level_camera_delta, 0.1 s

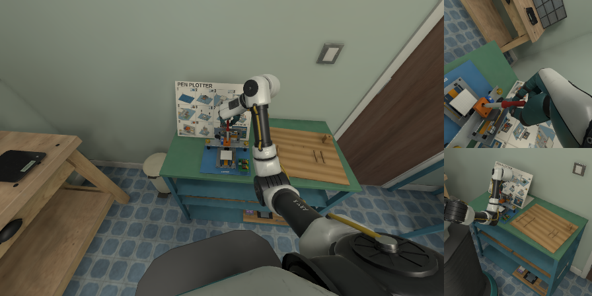R 26 428 494, -5 94 34, -99 -1 -10, 0, tips 15 35 124, 17 55 125, 6 45 63, -10 43 56, -22 42 51. Base. Head -15 48. Camera 655, 0 76 65, 100 -1 0

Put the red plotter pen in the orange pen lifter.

R501522499500500500500t502512496i502488495m500500500r500500500l500500500 B500500500
